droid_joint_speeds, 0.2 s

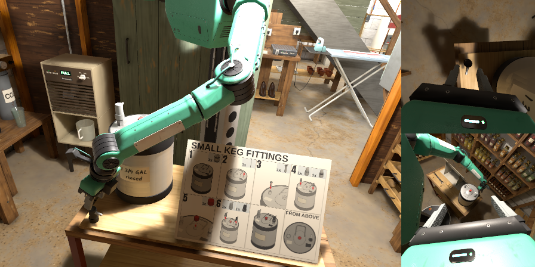R joints 85 38 -27 141 -72 89 7, 319 -80 749, 24 71 -66, 93 3 37, 110. L joints 55 34 -82 57 -91 50 -48, 697 277 107, 15 -31 -94, -89 -45 0, 43. Torso joints 862. Base. Camera 882 891 687, -61 -62 -49, -75 66 8

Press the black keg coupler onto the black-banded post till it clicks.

[0.01, -0.01, 0.00, 0.00, 0.00, 0.00, 0.01, 0.00, -0.05, -0.07, 0.02, -0.14, 0.04, -0.04, -0.10, 0.61, 0.000, 0.000, 0.000, 0.00]
